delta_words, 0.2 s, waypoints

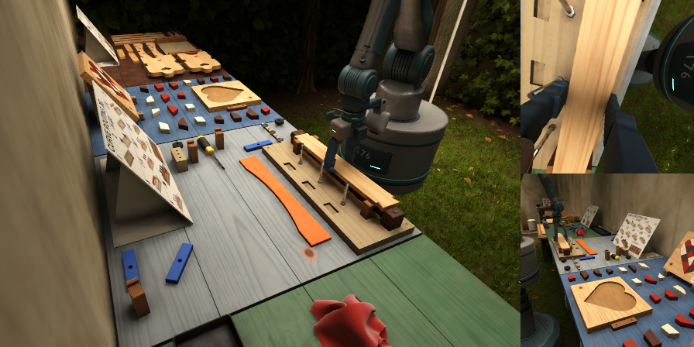R 275 523 813, 8 100 3, 89 -9 44, 59. Base. Camera 597, 2 58 82, 100 -3 0

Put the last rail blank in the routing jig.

R down 3 near 1 tipaway 1 tipright 1 close 10 B501499500
